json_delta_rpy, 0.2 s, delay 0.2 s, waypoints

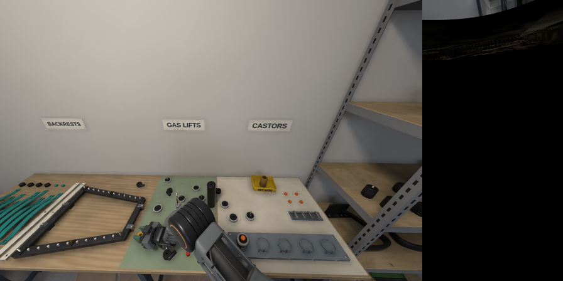R 399 524 28, 21 90 -37, -97 23 0, 33. Base. Camera 31 169 766, 87 2 -49, 2 -100 0

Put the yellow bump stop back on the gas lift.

{"arm": {"position": {"x": 0.0, "y": -0.4, "z": 14.3}, "grip": 0.00}, "base": {"forward": 1.0, "left": 0.0, "turn_left": 0.0}}
